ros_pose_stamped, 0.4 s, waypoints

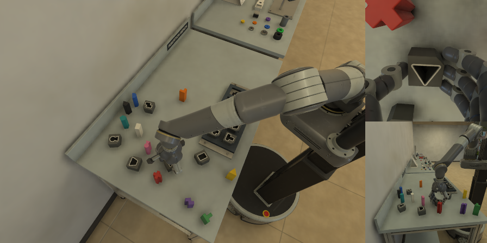R 335 588 41, 0 0 -100, 99 -15 0, 50, tips 0 -38 176, 30 33 178, 0 35 179, -30 34 178. Base. Camera 65 776 927, 39 -35 -85, -63 -78 3
pose: {position: {x: 0.3351, y: 0.5876, z: 0.0407}, orientation: {x: -0.759, y: -0.651, z: -0.001, w: 0.001}}
gripper: {position: 0.0503}
thumb: {thumb_x: 0.0000, thumb_y: -0.0383, thumb_z: 0.1759}
index: {index_x: 0.0303, index_y: 0.0330, index_z: 0.1782}
middle: {middle_x: 0.0000, middle_y: 0.0353, middle_z: 0.1788}
ring: {ring_x: -0.0303, ring_y: 0.0345, ring_z: 0.1783}
base: {forward: 0.0000, left: 0.0000, turn_left: 0.000}

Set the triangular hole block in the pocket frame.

pose: {position: {x: 0.3361, y: 0.5837, z: 0.0523}, orientation: {x: -0.753, y: -0.657, z: -0.001, w: 0.001}}
gripper: {position: 0.0343}
thumb: {thumb_x: 0.0000, thumb_y: -0.0225, thumb_z: 0.1715}
index: {index_x: 0.0303, index_y: 0.0282, index_z: 0.1761}
middle: {middle_x: 0.0000, middle_y: 0.0260, middle_z: 0.1758}
ring: {ring_x: -0.0303, ring_y: 0.0282, ring_z: 0.1761}
